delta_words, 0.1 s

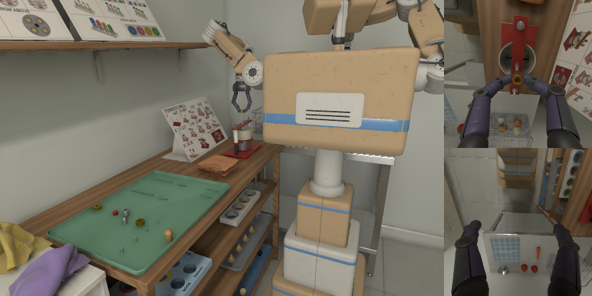R 488 190 1188, 0 100 0, -88 0 47, 126, tips 0 -74 146, 0 74 147. L 90 289 1431, -1 100 -1, -94 0 35, 13, tips 0 15 145, 0 -15 146. Base. Camera 518, -2 33 94, 100 5 0

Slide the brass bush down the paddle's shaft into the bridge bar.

R right 0i500500500 L right 4 down 2 away 2 cw 1 close 13t500488495i500518493 B500500500
